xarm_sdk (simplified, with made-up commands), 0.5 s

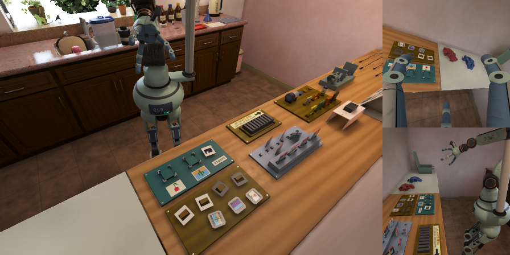R 391 -26 435, 87 -5 -50, -3 -100 5, 142, tips 0 -82 147, 71 41 147, -71 41 147. Base. Camera 1031 -13 694, -72 15 -68, 20 98 1
arm.set_servo_cartesian([390.6, -25.9, 434.7, 174.5, -60.1, 2.9])
arm.set_gripper_position(850)
arm.move_thumb(0.0, -81.8, 146.7)
arm.move_index(70.7, 40.7, 146.7)
arm.move_middle(-70.7, 40.8, 146.7)
base.move(0.0, 0.0, 0.0)

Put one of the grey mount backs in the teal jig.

arm.set_servo_cartesian([392.0, -25.4, 434.2, 174.4, -60.0, 2.9])
base.move(83.9, 72.9, 0.0)
